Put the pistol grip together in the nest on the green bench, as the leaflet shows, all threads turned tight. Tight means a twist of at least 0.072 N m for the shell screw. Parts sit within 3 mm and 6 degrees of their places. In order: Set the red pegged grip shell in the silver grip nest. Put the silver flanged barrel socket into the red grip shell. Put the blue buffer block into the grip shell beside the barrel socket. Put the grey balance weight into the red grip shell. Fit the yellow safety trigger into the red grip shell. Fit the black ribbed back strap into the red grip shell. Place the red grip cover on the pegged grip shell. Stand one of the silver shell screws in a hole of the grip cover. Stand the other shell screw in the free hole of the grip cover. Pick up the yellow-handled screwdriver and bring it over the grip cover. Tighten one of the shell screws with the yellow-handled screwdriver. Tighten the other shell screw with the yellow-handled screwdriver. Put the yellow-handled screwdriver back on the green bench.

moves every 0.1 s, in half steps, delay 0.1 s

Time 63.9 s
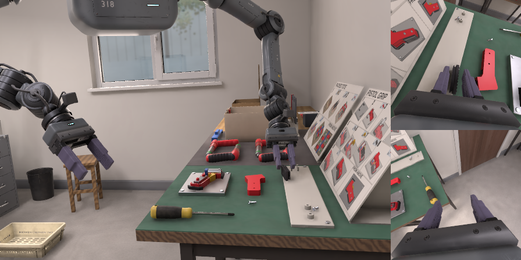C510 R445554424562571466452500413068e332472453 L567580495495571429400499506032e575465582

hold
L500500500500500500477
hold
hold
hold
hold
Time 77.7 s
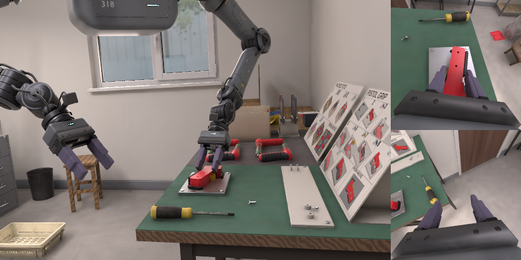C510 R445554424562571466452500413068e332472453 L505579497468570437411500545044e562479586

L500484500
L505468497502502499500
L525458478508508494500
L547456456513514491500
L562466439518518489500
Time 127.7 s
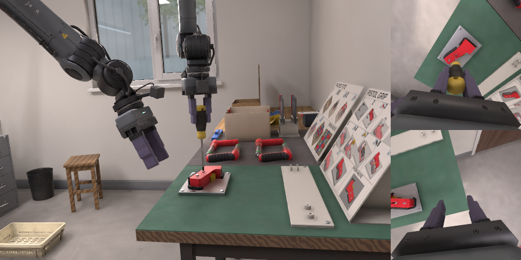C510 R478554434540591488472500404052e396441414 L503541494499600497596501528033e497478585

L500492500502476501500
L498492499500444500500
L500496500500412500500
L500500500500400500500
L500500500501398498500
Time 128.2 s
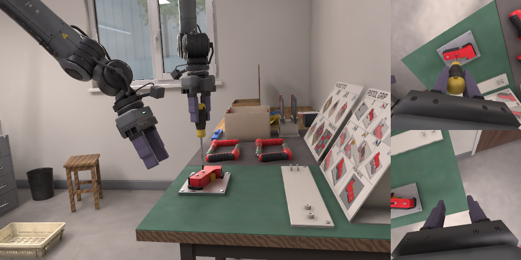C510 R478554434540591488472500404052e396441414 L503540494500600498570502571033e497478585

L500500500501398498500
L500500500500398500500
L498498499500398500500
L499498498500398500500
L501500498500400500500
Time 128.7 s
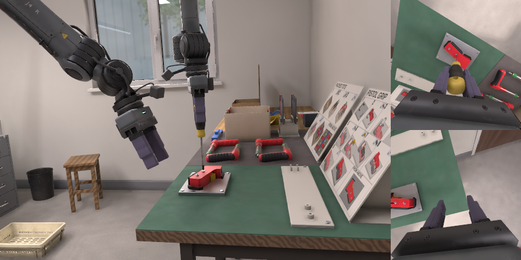C510 R478554434540591488472500404052e396441414 L503540494502600499480501598033e500478583

L501500498500400500500e506502487
L501500498501398498500
L502500501501398498500
L501500498500398500500
L499500498500398500500
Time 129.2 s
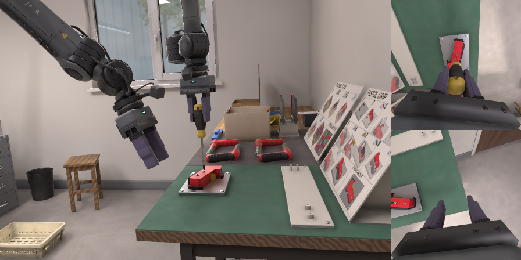C510 R478554434540591488472500404052e396441414 L503540493502600501407501538033e502478578

L499500498500398500500
L502500499500406500500
L502504501500442500500
L500508500501488498500
L498508501501542498500
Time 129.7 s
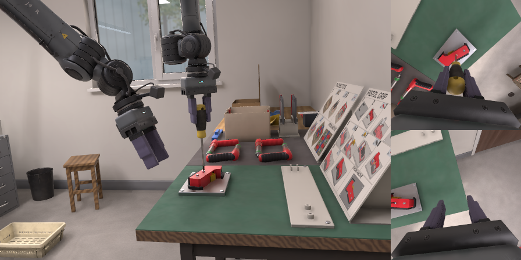C510 R478554434540591488472500404052e396441414 L503541493500600502406501465033e501478572

L502504501500586500500
L501502502500602500500
L499502502501606498500
L501502502501606498500
L501502502500606500500
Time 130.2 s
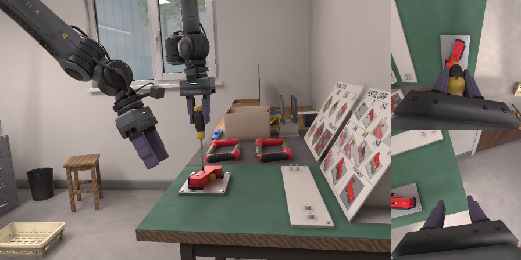C510 R478554434540591488472500404052e396441414 L503541493502600501410501545033e501478577

L501502502501606498500
L501502502501606498500
L504502501500604500500
L504502501500604500500
L502502501499606498500
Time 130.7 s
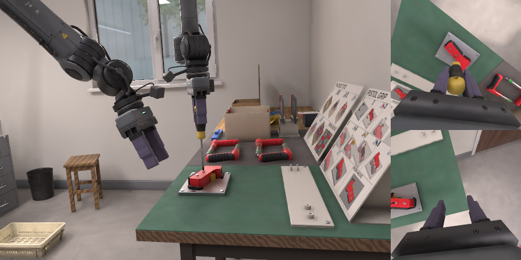C510 R478554434540591488472500404052e396441414 L503541494501600499489501599033e499478583

L502502501499606498500
L502502501501606498500
L502502501500604500500
L502502501500604500500
L502502501498606499500
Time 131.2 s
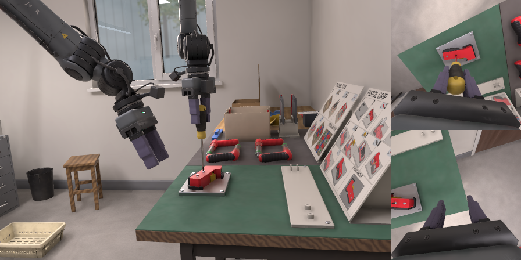C510 R478554434540591488472500404052e396441414 L503541494499600498578502563033e497478585

L502502501500606500500
L501502498501604498500
L501502498501604498500
L502502501500604500500
L502502501498604499500
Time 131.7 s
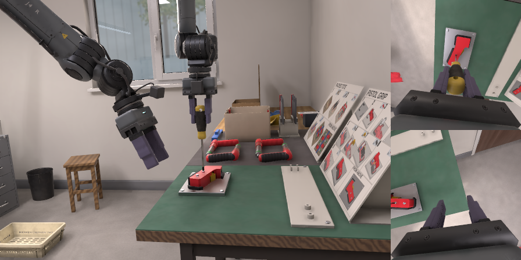C510 R478554434540591488472500404052e396441414 L504541493498600499595502468033e495478582

L500502500500602500500
L501502498501602498500e512500466
L501502498501596498500
L500502500501560498500
hold
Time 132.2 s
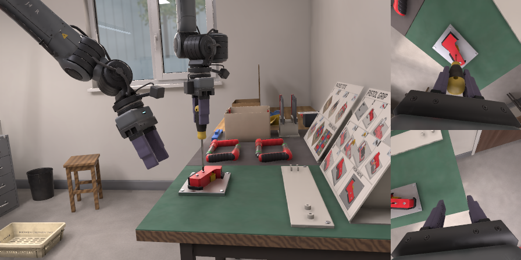C510 R478554434540591488472500404052e396441414 L504541493497600501531502405033e496478574

hold
L502502501500498500500
hold
hold
L502496501500490500500
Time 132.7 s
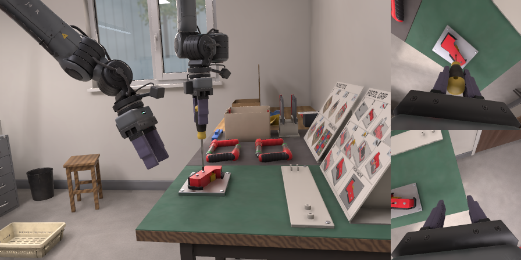C510 R478554434540591488472500404052e396441414 L503541493498600501527502404033e496478574

L502492501500476500500
L500492500501442498500
L500496500501412498500
L501500502500400500500
L501500502500398500500
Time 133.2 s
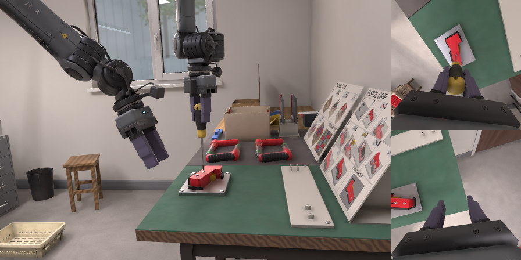C510 R478554434540591488472500404052e396441414 L504540493498600500571502429033e495478577

L499498502498398499500
L499500502498398499500
L499500502500398500500
L498500499500398500500
L498500499500400500500
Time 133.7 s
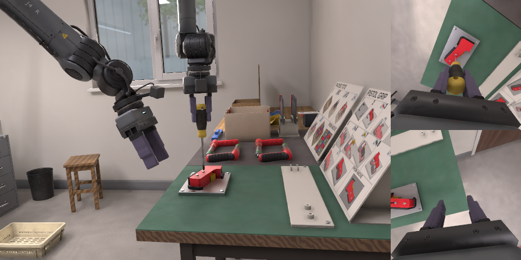C510 R478554434540591488472500404052e396441414 L504540494499600498598501520033e496478583

L500500500500400500500
L498498499500398500500
L498498499500398500500
L500500500500398500500
L500500500501398498500
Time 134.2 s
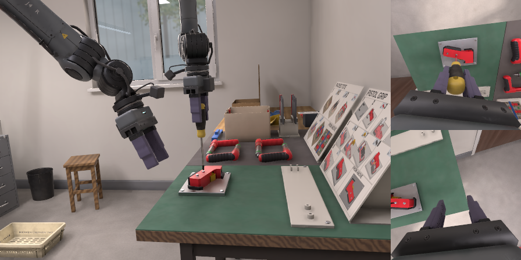C510 R478554434540591488472500404052e396441414 L503540494501600498538501593033e498478585

L498500499501398498500
L500500500500400500500
L499500498500400500500
L501500498500398500500
L501498498500398500500
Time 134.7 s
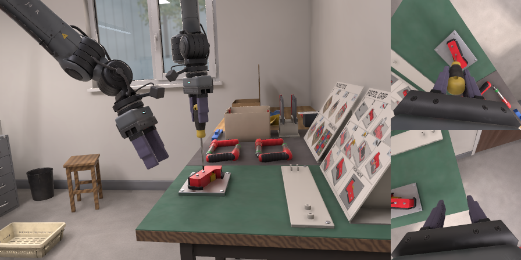C510 R478554434540591488472500404052e396441414 L503540494502600500445501583033e501478582

L498500499500398500500
L501500498501398498500
L501498498501398498500
L502500499500398500500
L501502498500406500500e495500482
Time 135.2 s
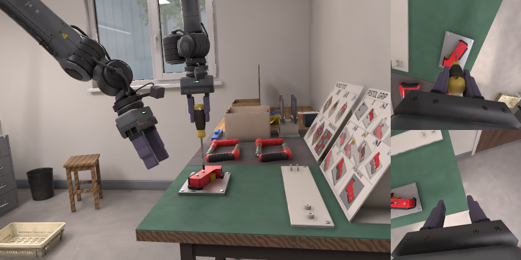C510 R478554434540591488472500404052e396441414 L503540493502600502400502499033e502478575

L500506500500442500500
L502508501500488500500
L500506500500542500500
L500504500501584498500
L501502502500602500500
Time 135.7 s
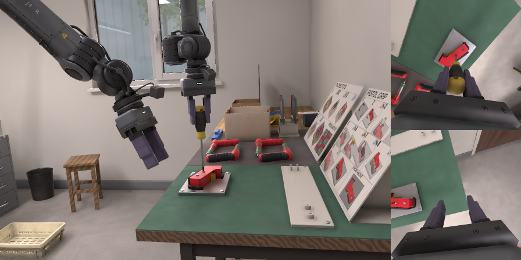C510 R478554434540591488472500404052e396441414 L503541493501600502401501487033e500478573

L499502502501606498500
L499502502501606498500
L501502502501606498500
L501502502501606498500
L503502503500604500500
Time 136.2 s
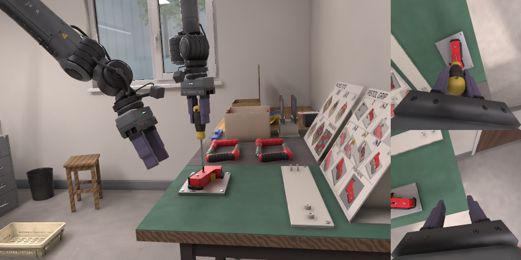C510 R478554434540591488472500404052e396441414 L503541493502600500435501576033e500478580

L504502501500604500500
L502502501499604498500
L502502501499606498500
L502502501499606498500
L502502501501604498500
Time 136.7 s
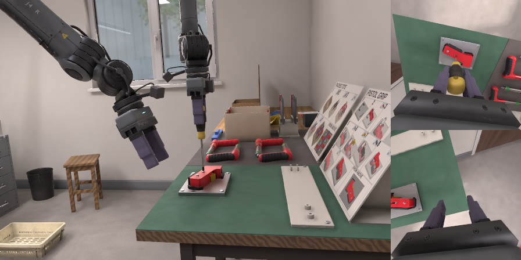C510 R478554434540591488472500404052e396441414 L503541494501600498529501596033e499478584

L502502501501604498500
L502502499500604500500
L502502499500604500500
L502502499499604498500
L502502501498604499500
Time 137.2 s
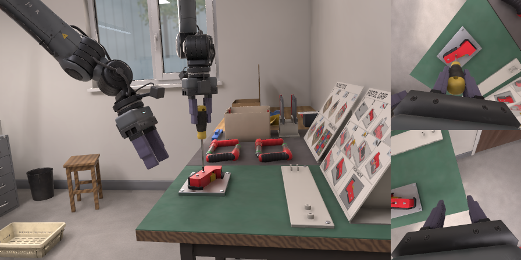C510 R478554434540591488472500404052e396441414 L504542494499600498596502527033e496478584

L502502499500604500500
L501502498501604498500
L501502498501604498500
L500502500498604499500
L500502500498604499500
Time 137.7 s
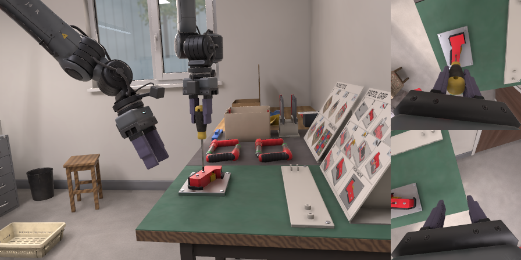C510 R478554434540591488472500404052e396441414 L504542493497600500575502434033e495478579

L500502500500596500500e512502466
L501502498501558498500
L500502500501520498500
hold
hold
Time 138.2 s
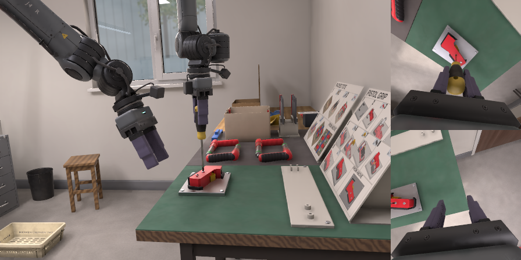C510 R478554434540591488472500404052e396441414 L503542493498600501527502404033e497478572

L502496501500488500500
L502492501501474498500
L502492501501444498500
L500496500500412500500
L499500502500398500500
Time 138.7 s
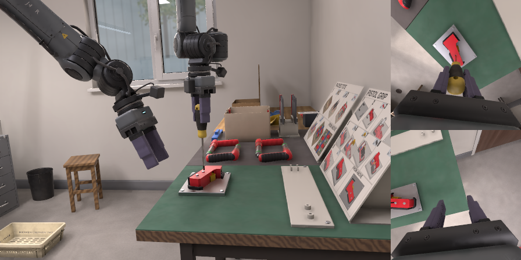C510 R478554434540591488472500404052e396441414 L504540493498600501555502417033e495478574

L499500502500398500500
L500500500498400499500
L500500500498398499500
L499500502500398500500
L498498501500400500500
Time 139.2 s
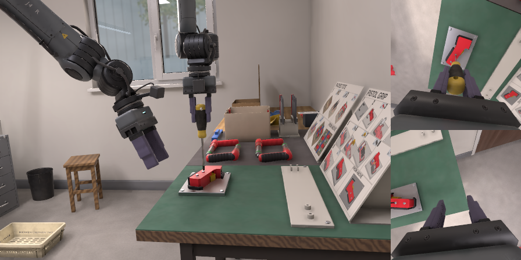C510 R478554434540591488472500404052e396441414 L504541494499600498600501501033e496478582

L498498499500398500500
L500500500500398500500
L500500500500398500500
L500500500500398500500
L500500500501400498500
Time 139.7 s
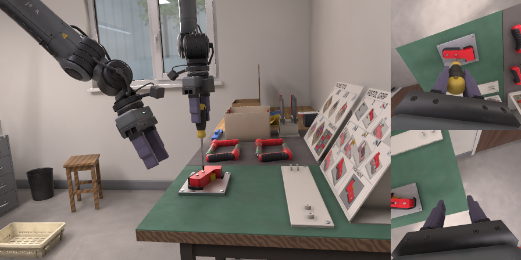C510 R478554434540591488472500404052e396441414 L503540494500600498555501584033e498478585

L498500499501400498500
L498500499500398500500
L498498499500398500500
L501498498500398500500
L501500498500398500500
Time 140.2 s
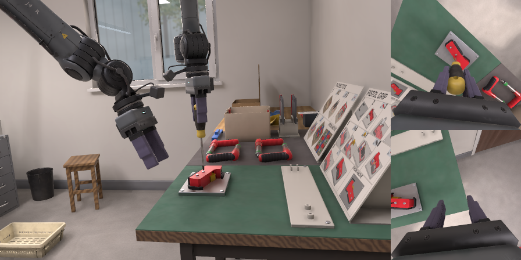C510 R478554434540591488472500404052e396441414 L503540494502600500462501592033e500478583

L499500498501398498500
L501500498501400498500
L502500499500400500500
L500500500500398500500
L501500498501398498500
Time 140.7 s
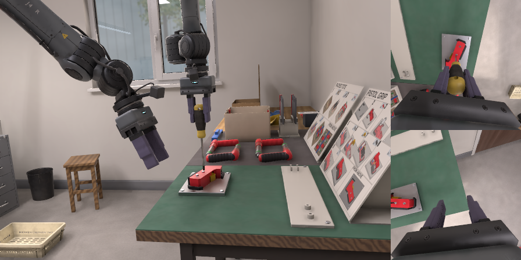C510 R478554434540591488472500404052e396441414 L503540493501600502402501520033e501478577

L501500498501406498500e501500482
L500504500500442500500
L499508502500488500500
L500506500500542500500
L502504501500584500500
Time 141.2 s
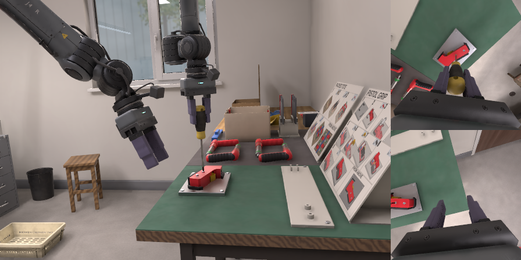C510 R477554434540591488472500404052e396441414 L503542493501600502404501471033e500478574

L501502502500602500500
L499502502501604498500
L499502502501604498500
L501502502501604498500
L501502502499604498500
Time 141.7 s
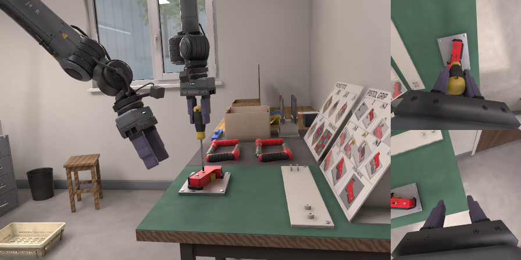C510 R478554434540591488472500404052e396441414 L503542493501600501421501562033e500478579

L504502501501604498500
L502502501501604498500
L504502501501604498500
L504502501499604498500
L504502501498604499500
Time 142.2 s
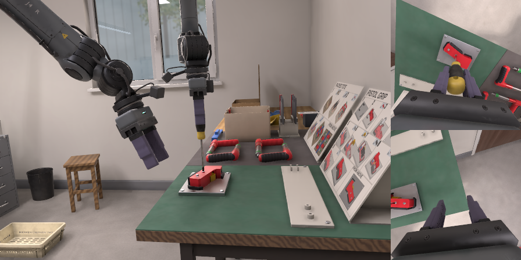C510 R478554434540591488472500404052e396441414 L503542494501600499510501600033e499478584

L502502499501604498500
L502502499501604498500
L502502499500604500500
L502502501499602498500
L502502499499604498500
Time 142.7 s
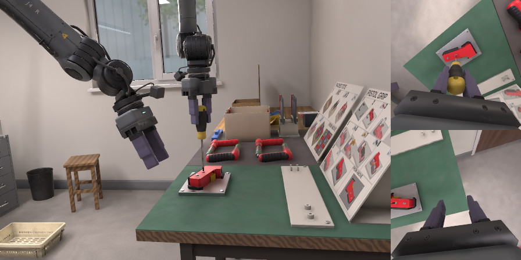C510 R478554434540591488472500404052e396441414 L503542494499600498589502546033e497478584

L502502499500604500500
L501502498501604498500
L501502498499604498500
L501502498500604500500
L501502498500602500500e508504467
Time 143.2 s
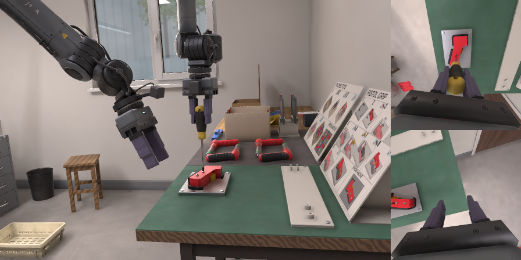C510 R478554434540591488472500404052e396441414 L504542494497600499586502450033e496478580

L501502498500602500500
L500502500499596498500
L500502500499560498500
L502502501500520500500
hold
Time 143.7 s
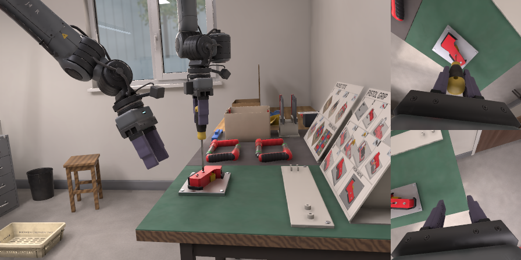C510 R478554434540591488472500404052e396441414 L504542493497600501528502404033e497478572

hold
L500496500501488498500
L500492500501474498500
L502492501500444500500
L502496501500412500500
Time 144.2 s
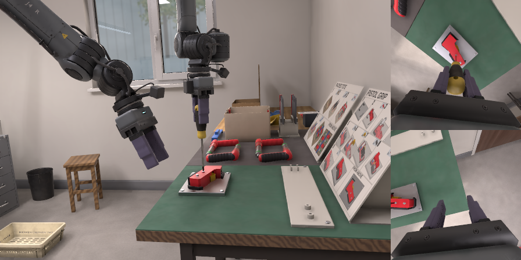C510 R478554434540591488472500404052e396441414 L504541493498600501540502409033e496478573

L499500502500398500500
L499500502500398500500
L500500500500400500500
L500500500499398498500
L499500502499398498500
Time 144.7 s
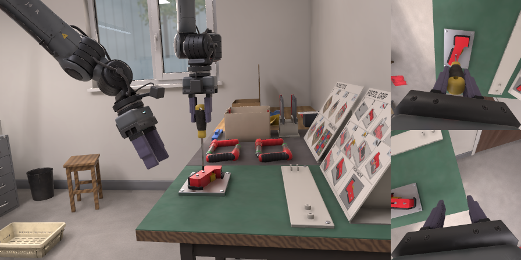C510 R478554434540591488472500404052e396441414 L504541493498600499598502481033e495478580

L499498502500398500500
L498498499499398502500
L498500499500400500500
L499500502500400500500
L500500500500398500500
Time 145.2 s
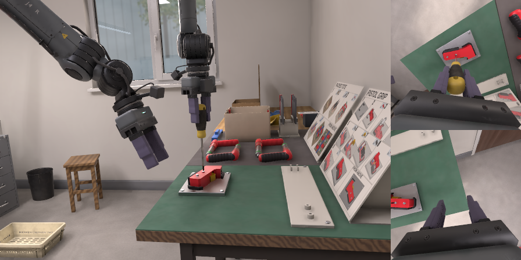C510 R478554434540591488472500404052e396441414 L503541494500600498571501571033e497478584

L498500499500398500500
L498500499501398498500
L500500500501398498500
L501498498500398500500
L499498498500400500500
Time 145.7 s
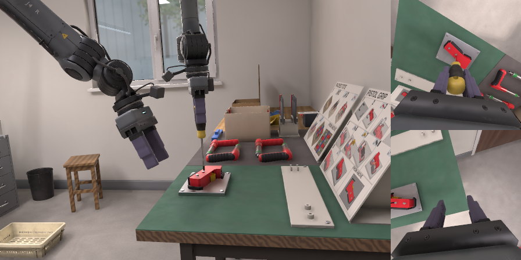C510 R478554434540591488472500404052e396441414 L503541494502600499480501598033e500478584

L498500499500400500500
L501500498501398498500
L501500498501398498500
L501500498500398500500e500500485
L500500500500398500500
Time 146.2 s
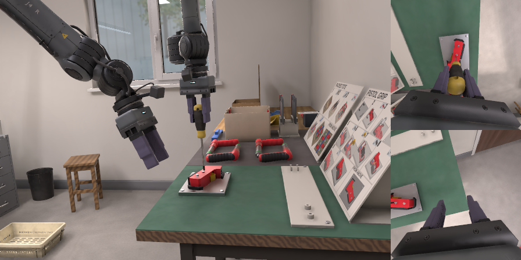C510 R478554434540591488472500404052e396441414 L503541493502600501408501538033e502478579

L502500499500398500500
L501500496500406500500
L500504500500442500500
L500508500501488498500
L499506502501542498500
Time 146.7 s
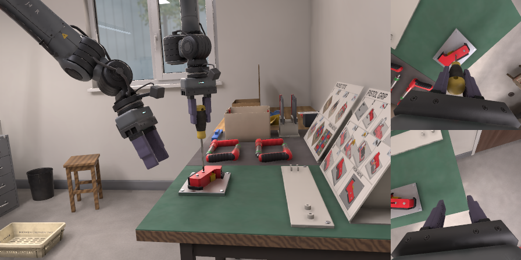C510 R478554434540591488472500404052e396441414 L503541493500600502406501465033e500478574

L502504501500586500500
L501502502500602500500
L499502502501604498500
L499502502501606498500
L501502502501606498500
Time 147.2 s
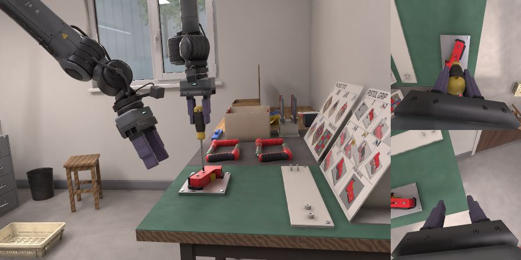C510 R478554434540591488472500404052e396441414 L503542493501600501410501545033e500478579

L501502502501606498500
L501502502500604500500
L502502501501604498500
L502502501499606498500
L504502501500606500500
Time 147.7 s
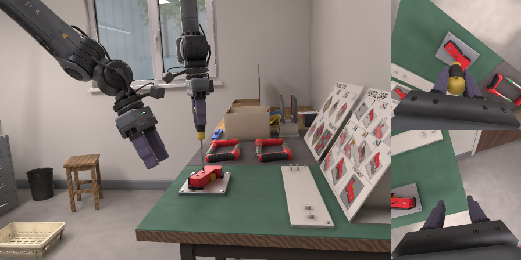C510 R478554434540591488472500404052e396441414 L503542494502600499489501599033e500478583

L502502501498604499500
L502502501499604498500
L502502501499606498500
L502502499500604500500
L502502499500604500500
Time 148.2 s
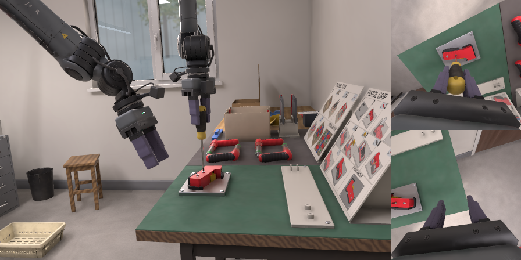C510 R478554434540591488472500404052e396441414 L503542494500600498578502562033e498478585

L501502498501604498500
L501502498499604498500
L502502499500604500500
L501502498500604500500e507502471
L501502498500604500500
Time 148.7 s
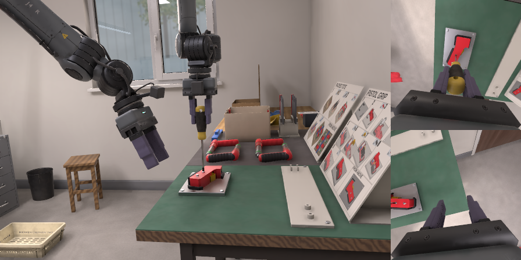C510 R478554434540591488472500404052e396441414 L504542493498600499595502468033e496478580

L500502500498604499500
L500502500498604499500
L500502500500596500500
L500502500501560498500
hold
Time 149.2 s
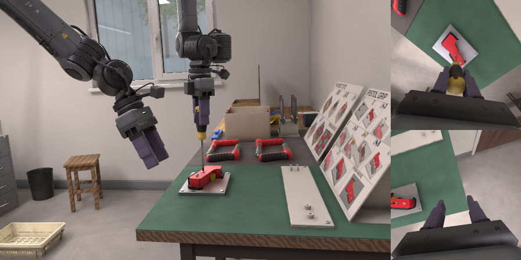C510 R478554434540591488472500404052e396441414 L504542493497600501531502405033e497478572

hold
hold
L502496501500490500500
L502492501500476500500
L500492500501444498500
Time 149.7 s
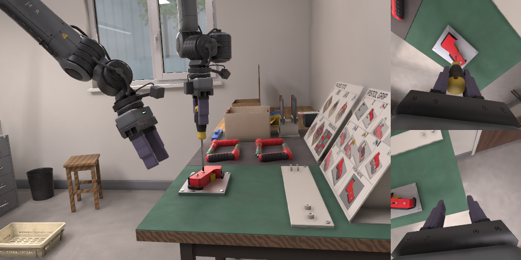C510 R478554434540591488472500404052e396441414 L504541493497600501532501405033e498478572

L500496500501412498500
L501500502500400500500
L499500502500398500500
L500500500500398500500
L500500500498398499500
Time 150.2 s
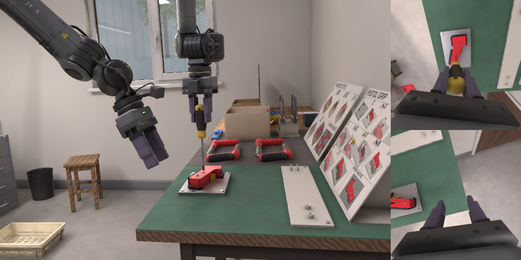C510 R478554434540591488472500404052e396441414 L504541494498600500592502462033e496478578

L500498500498398499500
L499498502500398500500
L498500499500398500500
L498500501500398500500
L499500502500400500500
